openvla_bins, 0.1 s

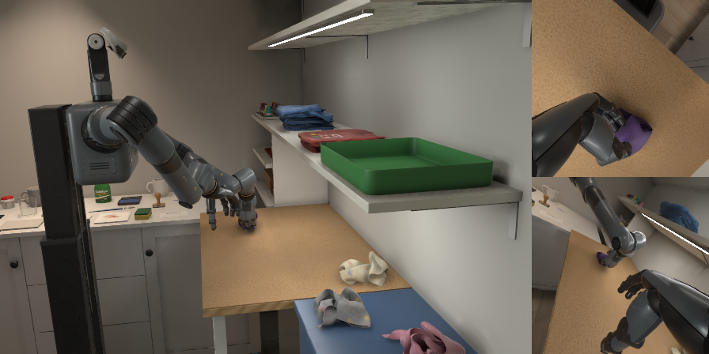R -144 135 1578, 11 92 37, 45 -37 81, 80, tips 17 -2 124, 28 95 124, 6 95 125, -17 95 121. L -76 153 1959, 11 22 97, 2 -97 22, 28, tips 17 -24 123, 26 -69 124, 6 -69 124, -14 -68 121. Base. Camera 1463, -4 -97 -22

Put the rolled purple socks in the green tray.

128 128 128 128 128 128 212 128 128 128 128 128 128 128 128 128 128 128 128 128 128 127 128 128 128 71 128 128 128 128 128 128 128 128 128 128 128 128 128 128 128
